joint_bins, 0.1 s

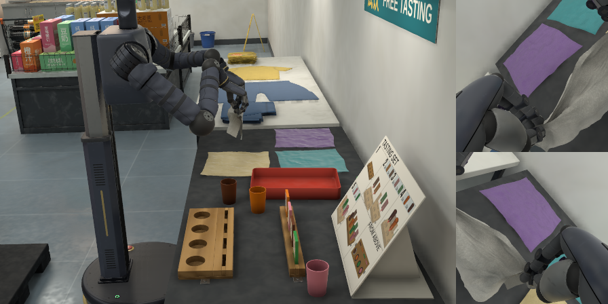R joints 46 8 -63 114 15 -103 58, 456 56 162, 1 0 -100, 98 21 1, 0, tips 11 50 119, 20 40 122, 4 55 124, -12 44 120, -28 49 109. L joints 29 62 -37 129 46 -70 36, 463 235 158, 1 0 -100, -95 30 -1, 0, tips 16 -34 124, 21 -48 125, 4 -48 126, -13 -47 122, -28 -49 109. Torso joints 735. Base. Camera 344 -2119 785, 3 94 -35, 100 -5 -4

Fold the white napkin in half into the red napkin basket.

130 129 125 128 128 128 132 0 128 128 128 128 128 128 128 128 128 128 128 128 128 128 128 130 126 127 126 129 127 125 0 128 128 128 128 128 128 128 128 128 128 128 128 128 128 128 128 128 128 128
